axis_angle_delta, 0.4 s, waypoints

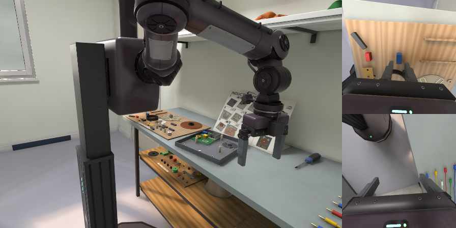R 201 -518 214, 0 -1 -100, 97 -25 0, 110. L 450 593 59, 0 -1 -100, 100 1 0, 30. Base. Camera -277 -779 466, 55 79 -27, 82 -56 2

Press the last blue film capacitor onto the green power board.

right position: 0.0 0.0 0.0
left position: -0.1 0.9 -0.1; rotation: 0.28 0.14 0.95 1.6
base: 0.0 0.0 0.0
